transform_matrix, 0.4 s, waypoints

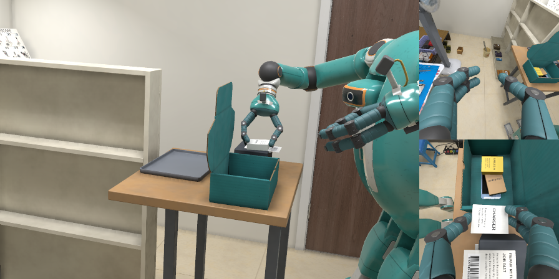R 404 -115 122, 10 51 -85, 99 -15 3, 57, tips 0 -37 146, 12 35 147, -12 39 147. L 323 529 291, 81 -32 -50, -28 -95 15, 32, tips 0 25 146, 12 -24 147, -12 -24 147. Base. Camera 486 1292 447, 5 -97 -23, -100 -6 5
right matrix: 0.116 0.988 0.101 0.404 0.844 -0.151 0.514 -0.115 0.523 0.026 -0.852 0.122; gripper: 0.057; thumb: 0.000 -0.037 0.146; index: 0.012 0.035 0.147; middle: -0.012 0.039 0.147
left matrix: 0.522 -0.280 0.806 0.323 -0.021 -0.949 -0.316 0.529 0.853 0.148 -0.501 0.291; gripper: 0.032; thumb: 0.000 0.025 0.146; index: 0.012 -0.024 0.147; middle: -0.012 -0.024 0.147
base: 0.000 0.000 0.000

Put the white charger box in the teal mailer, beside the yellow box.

right matrix: 0.050 0.993 0.104 0.431 0.837 -0.099 0.538 -0.022 0.545 0.060 -0.836 0.108; gripper: 0.042; thumb: 0.000 -0.028 0.144; index: 0.012 0.031 0.146; middle: -0.012 0.028 0.146
left matrix: 0.522 -0.280 0.806 0.323 -0.021 -0.948 -0.316 0.529 0.853 0.148 -0.501 0.291; index: 0.012 -0.023 0.147; middle: -0.012 -0.023 0.147
